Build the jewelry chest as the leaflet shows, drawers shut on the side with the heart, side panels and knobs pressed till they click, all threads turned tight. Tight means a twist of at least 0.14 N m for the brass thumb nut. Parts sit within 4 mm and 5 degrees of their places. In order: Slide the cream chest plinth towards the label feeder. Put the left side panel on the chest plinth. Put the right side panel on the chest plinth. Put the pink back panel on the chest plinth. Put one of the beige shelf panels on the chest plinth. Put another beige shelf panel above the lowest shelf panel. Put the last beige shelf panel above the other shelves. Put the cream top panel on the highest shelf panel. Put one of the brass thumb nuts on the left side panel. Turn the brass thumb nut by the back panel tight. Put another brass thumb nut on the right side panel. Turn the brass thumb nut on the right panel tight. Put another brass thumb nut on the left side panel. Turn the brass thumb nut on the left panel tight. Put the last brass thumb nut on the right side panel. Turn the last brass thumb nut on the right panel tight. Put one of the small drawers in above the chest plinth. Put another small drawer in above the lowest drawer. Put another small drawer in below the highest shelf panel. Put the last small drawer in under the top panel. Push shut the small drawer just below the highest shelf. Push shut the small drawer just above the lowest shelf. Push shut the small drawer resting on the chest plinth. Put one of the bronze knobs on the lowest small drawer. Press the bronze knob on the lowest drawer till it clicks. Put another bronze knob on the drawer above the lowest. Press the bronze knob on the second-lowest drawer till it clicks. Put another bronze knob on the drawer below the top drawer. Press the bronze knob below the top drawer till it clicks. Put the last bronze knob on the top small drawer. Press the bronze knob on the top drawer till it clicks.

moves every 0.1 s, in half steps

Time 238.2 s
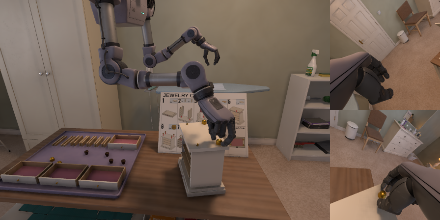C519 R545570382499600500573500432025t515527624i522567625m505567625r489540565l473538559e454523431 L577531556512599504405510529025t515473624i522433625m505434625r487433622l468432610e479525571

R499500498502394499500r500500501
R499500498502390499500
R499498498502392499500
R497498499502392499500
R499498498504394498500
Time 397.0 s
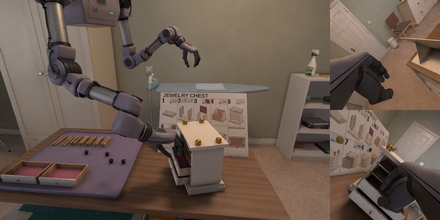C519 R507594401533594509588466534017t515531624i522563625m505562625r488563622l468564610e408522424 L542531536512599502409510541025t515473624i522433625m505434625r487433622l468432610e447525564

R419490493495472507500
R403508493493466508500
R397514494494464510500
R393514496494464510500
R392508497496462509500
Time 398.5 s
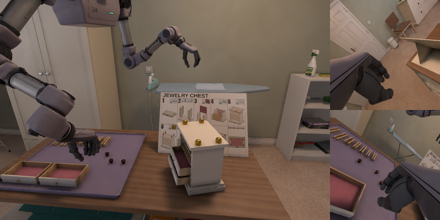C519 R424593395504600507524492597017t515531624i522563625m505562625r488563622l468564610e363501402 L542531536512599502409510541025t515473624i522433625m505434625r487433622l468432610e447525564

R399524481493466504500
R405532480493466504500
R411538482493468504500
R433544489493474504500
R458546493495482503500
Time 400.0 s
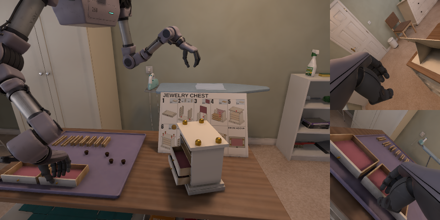C519 R398613390500600501490499599017t515531624i522563625m505562625r488563622l468564610e367508409 L542531536512599502409510541025t515473624i522433625m505434625r487433622l468432610e447525563

R500518500
R500510500
hold
hold
hold
Rt500501500i500498500m500499500r500498500l501498500
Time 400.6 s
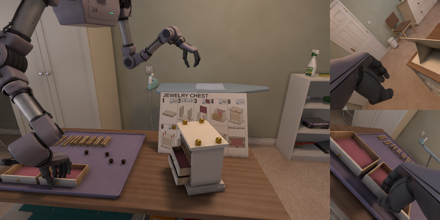C519 R398615390500600500490500599017t515531624i522562625m505562625r488563622l468564610e369510410 L542531536512599502409510541025t515473624i522433625m505434625r487433622l468432610e447525564

Rt500505500i500495500m500495500r500495500l501494500
Rr500494500
Rt500504500i499495500m500495500r501494500l501494500
Rt500504500i499495500m500495500r501494500l501494500
Rt500504500i499494500m500495500r501494500l501494500
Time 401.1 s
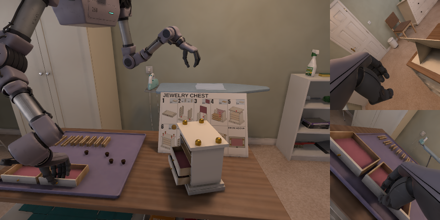C519 R398615390500600500490500599004t515536624i521557626m505555625r489554622l470555610e369510410 L542531536512599502409510541025t515473624i522433625m505434625r487433622l468432610e447525564

Rt500502500i500500499m500495500
Rt501510497i499493497m500498499r500496499l501497499
Rt502522491i499487494m500496497
Rt504531484i498481492m500493495r500499500l500499500
R500498500t504529485r500496498
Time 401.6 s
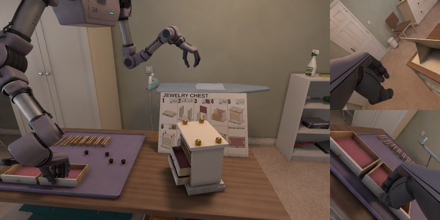C519 R398615390500600500490500599000t515539624i521556626m505553625r489551622l471551609e369510410 L542531536512599502409510541025t515473624i522433625m505434625r487433622l468432610e447525564

R500482500t504529486i498481492m500492496r500495498l500499500
R502460499500502500500r500494497
R515442499499514498500
R535432502501526497500
R562436505504536498500
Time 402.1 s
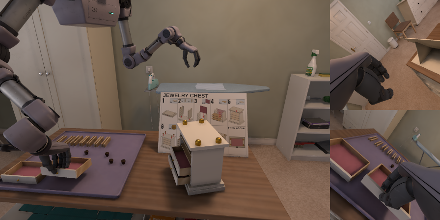C519 R401604390500600499499501600000t515539624i521556626m505553625r489550622l471550609e360501405 L542531536512599502409510541025t515473624i522433625m505434625r487433622l468432610e447525564

R583448507505538497500
R593462509505538497500
R598468509504540498500
R600474508503540496500
R602480509503538496500
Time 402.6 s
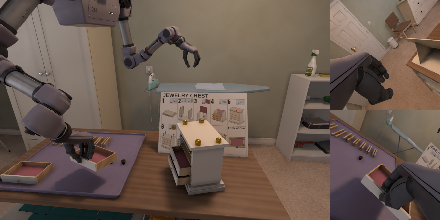C519 R428593392502600502538497593000t515539624i521556626m505553625r489550622l471550609e362500401 L542531536512599502409510541025t515473624i522433625m505434625r487433622l468432610e447525564

R604484508503538496500
R602486509503538496500
R603488510503538496500
R603490510502538499500
R600490510502538499500
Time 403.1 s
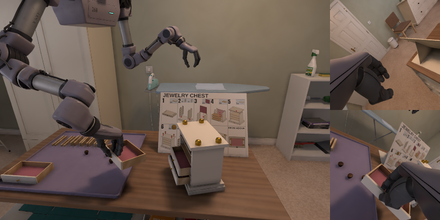C519 R455590395504600503567495574000t515539624i521556626m505553625r489550622l471550609e373510407 L542531536512599503409510541025t515473624i522433625m505434625r487433622l468432610e447525563

R600492510501538497500
R601494511503538496500
R604496512503538496500
R600496512501538497500
R590496511499534498500
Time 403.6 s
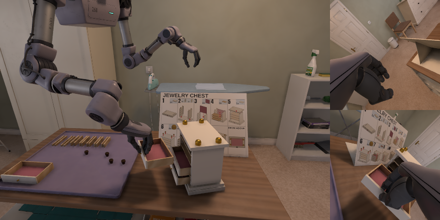C519 R482588398507600504588492547000t515539624i521556626m505553625r489550622l471550609e389519419 L542531536512599503409510541025t515473624i522433625m505434625r487433622l468432610e447525563

R572498511499526498500t503528486i498480491
R557498508499516498500
R531500506499508498500
hold
hold
